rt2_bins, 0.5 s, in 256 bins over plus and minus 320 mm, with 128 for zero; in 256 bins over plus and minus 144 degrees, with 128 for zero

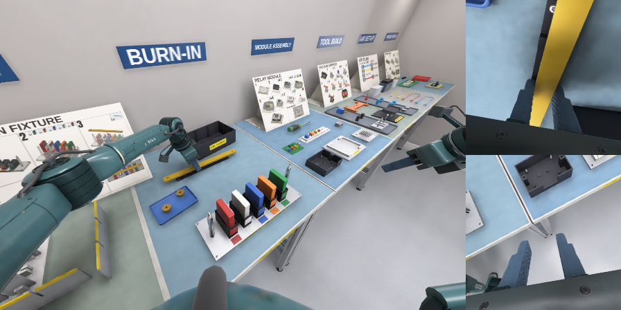R 410 -486 179, 49 13 -86, 25 -97 0, 35. L 642 94 21, 11 -25 -96, 87 50 -3, 24. Base. Camera 115 -9 484, 78 -8 -62, -10 -100 0

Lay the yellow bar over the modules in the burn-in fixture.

0 128 128 128 128 128 128 175 126 127 156 128 128 128 235 128 128 128
